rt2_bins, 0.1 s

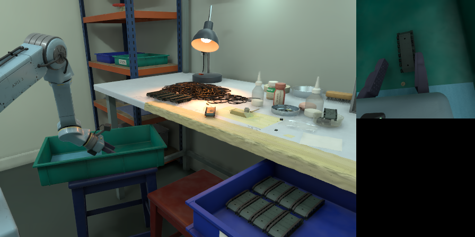R 584 229 546, 71 -31 -63, -39 -92 0, 50. Base. Camera 146 -683 1016, 63 71 -32, 75 -67 -2

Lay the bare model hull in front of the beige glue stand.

0 134 125 124 128 128 127 78 128 128 128
